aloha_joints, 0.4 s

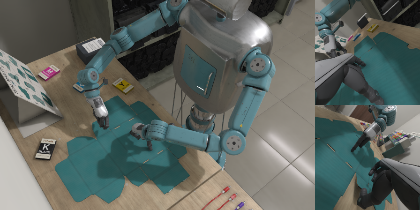R joints 63 25 -57 64 87 -62 -65, 583 -106 39, 18 6 -98, 8 99 8, 28, tips 16 16 107, 16 75 107, 6 44 75. L joints 53 26 -57 88 72 -66 -35, 477 52 12, 0 0 -100, -17 99 0, 73, tips 15 13 123, 15 -107 123, 6 -43 74. Torso joints 348. Base. Camera 919 648 1169, -42 -48 -77, -79 61 5
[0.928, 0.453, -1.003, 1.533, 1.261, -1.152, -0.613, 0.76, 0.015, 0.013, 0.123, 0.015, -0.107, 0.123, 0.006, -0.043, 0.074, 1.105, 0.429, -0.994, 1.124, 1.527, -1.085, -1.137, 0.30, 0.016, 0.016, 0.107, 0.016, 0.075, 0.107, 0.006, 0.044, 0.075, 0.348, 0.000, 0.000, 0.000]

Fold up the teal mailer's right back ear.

[0.917, 0.443, -1.010, 1.504, 1.262, -1.140, -0.634, 0.61, 0.014, 0.003, 0.126, 0.016, -0.107, 0.123, 0.006, -0.043, 0.075, 1.164, 0.262, -1.068, 1.064, 1.462, -1.028, -1.007, 0.25, 0.016, 0.020, 0.106, 0.016, 0.076, 0.107, 0.006, 0.043, 0.075, 0.348, 0.000, 0.000, 0.001]
